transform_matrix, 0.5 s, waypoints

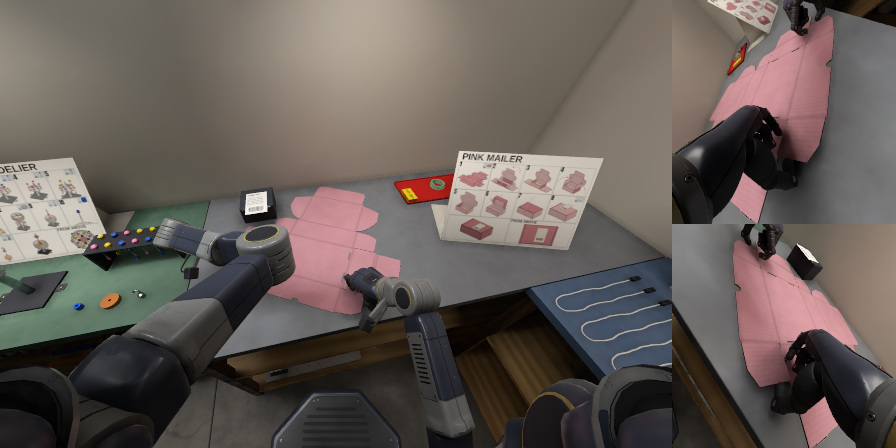R 400 -64 807, 7 5 -100, 78 62 8, 24, tips 15 19 107, 17 72 108, 6 44 74, -10 40 66, -21 39 60. L 494 269 807, 3 -7 -100, -32 94 -8, 24, tips 15 -19 108, 17 -73 108, 6 -44 74, -10 -40 66, -21 -39 59. Base. Head 0 47. Camera 113 1 1424, 68 0 -73, 0 -100 0
right matrix: -0.627 0.776 0.067 0.400 0.779 0.625 0.049 -0.064 -0.004 0.082 -0.997 0.807; gripper: 0.024; thumb: 0.015 0.019 0.107; index: 0.017 0.072 0.108; middle: 0.006 0.044 0.074; ring: -0.010 0.040 0.066; little: -0.021 0.039 0.060
left matrix: -0.945 -0.324 0.031 0.494 -0.326 0.943 -0.070 0.269 -0.006 -0.076 -0.997 0.807; gripper: 0.024; thumb: 0.015 -0.019 0.108; index: 0.017 -0.073 0.108; middle: 0.006 -0.044 0.074; ring: -0.010 -0.040 0.066; little: -0.021 -0.039 0.059
base: 0.000 0.000 0.000
head: 0.000 0.820

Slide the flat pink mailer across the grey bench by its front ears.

right matrix: -0.701 0.710 0.061 0.406 0.713 0.699 0.058 -0.102 -0.001 0.084 -0.996 0.808; gripper: 0.008; thumb: 0.018 0.024 0.105; index: 0.017 0.073 0.108; little: -0.021 0.039 0.059
left matrix: -0.908 -0.418 0.033 0.466 -0.419 0.905 -0.074 0.233 0.001 -0.081 -0.997 0.808; gripper: 0.009; thumb: 0.020 -0.024 0.105; index: 0.016 -0.073 0.108; middle: 0.006 -0.044 0.075; little: -0.021 -0.039 0.060
head: -0.002 0.820
